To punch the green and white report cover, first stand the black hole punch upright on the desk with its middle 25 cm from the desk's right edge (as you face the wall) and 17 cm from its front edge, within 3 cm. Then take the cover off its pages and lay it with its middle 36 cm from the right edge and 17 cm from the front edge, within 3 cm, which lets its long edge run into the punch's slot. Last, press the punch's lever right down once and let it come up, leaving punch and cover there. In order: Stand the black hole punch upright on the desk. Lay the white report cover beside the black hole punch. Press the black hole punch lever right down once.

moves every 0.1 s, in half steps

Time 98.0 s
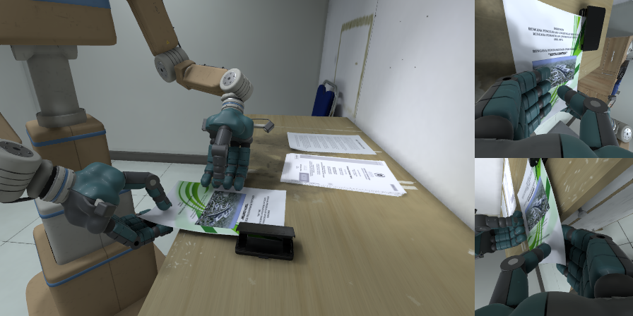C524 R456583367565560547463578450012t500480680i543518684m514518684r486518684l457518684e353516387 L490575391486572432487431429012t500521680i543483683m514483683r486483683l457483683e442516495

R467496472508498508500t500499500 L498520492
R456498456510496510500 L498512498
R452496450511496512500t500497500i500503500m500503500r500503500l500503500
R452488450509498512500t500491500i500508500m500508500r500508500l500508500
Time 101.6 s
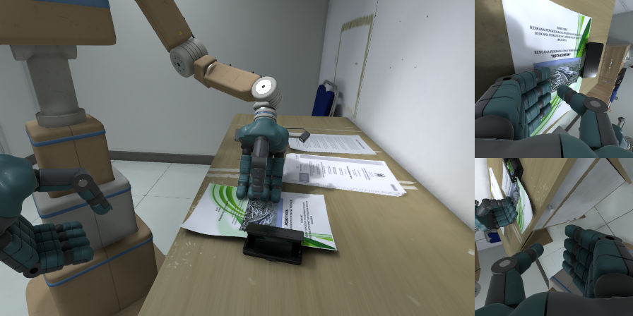C524 R434571343556569546447572456041t500465680i543532684m514532684r486532684l457532684e340515372 L513579384489572431488430429012t500521680i543483684m514483684r486483684l457483684e459510482

hold
L498500502i500495501m500496501r500496501l500499500
L498480502
L498456502m500496501r500496501
R496496502 L496432494i500499500m500499500r500499500
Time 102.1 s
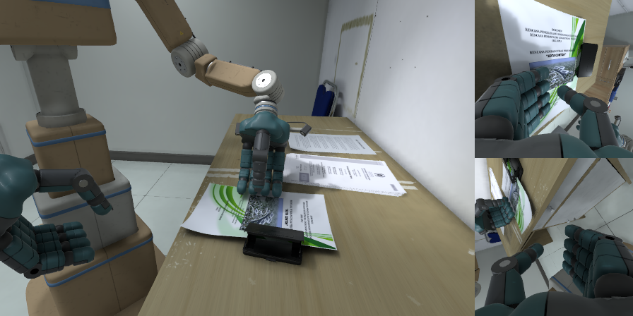C524 R434571343556569546447572456041t500465680i543532684m514532684r486532684l457532684e339515372 L513573384489572431489430429015t500521680i543480684m514480684r486480684l457480684e459510484

L493424484502498502500i500502499m500502499r500502499
L494438454506488506500
L492458424508476510500
L490476406513470511500i500501500m500501500r500501500l500501500
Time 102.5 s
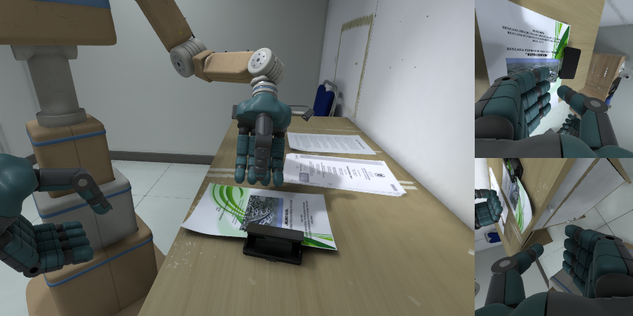C524 R434571343556569546447572456041t500465680i543532684m514532684r486532684l457532684e339516372 L512562373493575434501434425013t500521680i543482683m514482683r486482683l457482683e460509479

L491482400512468509500
L491482400512468509500
L489484402512468509500
L490484408512470509500
